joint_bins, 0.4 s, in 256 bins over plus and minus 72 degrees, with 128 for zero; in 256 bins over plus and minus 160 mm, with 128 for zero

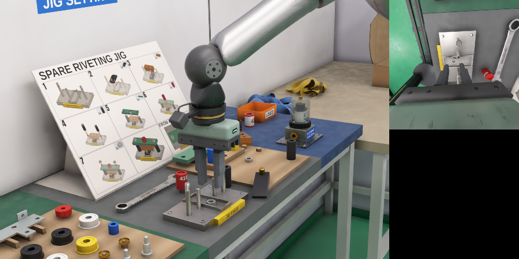R joints -45 49 11 72 -9 61 -36, 444 495 67, 0 -1 -100, 100 3 0, 26. Torso joints 514. Camera -113 1349 495, 54 -78 -30, -83 -56 -4

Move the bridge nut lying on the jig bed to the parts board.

128 128 128 128 128 127 128 59 128
